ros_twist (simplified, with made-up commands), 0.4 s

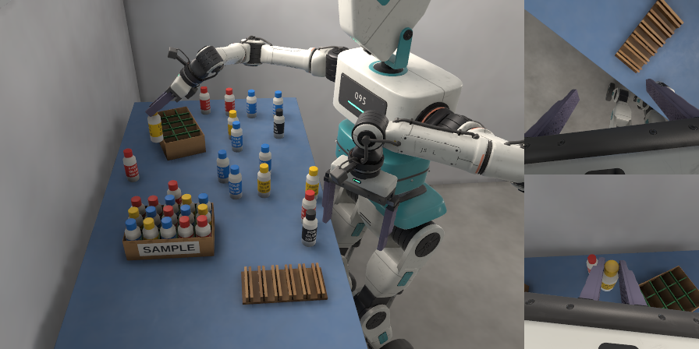R 624 -400 238, 62 -41 -67, -56 -83 -1, 26. L 361 300 214, 0 0 -100, 42 -91 0, 128. Base. Camera 872 880 919, -35 -72 -60, -90 44 0

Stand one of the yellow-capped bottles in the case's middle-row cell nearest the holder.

right_twist: {linear: {x: -0.196, y: -0.131, z: 0.012}, angular: {x: -0.02, y: 0.00, z: -0.58}}
right_gripper: {position: 0.000}
left_twist: {linear: {x: 0.000, y: 0.000, z: 0.000}, angular: {x: 0.00, y: 0.00, z: 0.00}}
left_gripper: {position: 0.128}
cmd_vel: {linear: {x: 0.000, y: 0.000}, angular: {z: 0.000}}
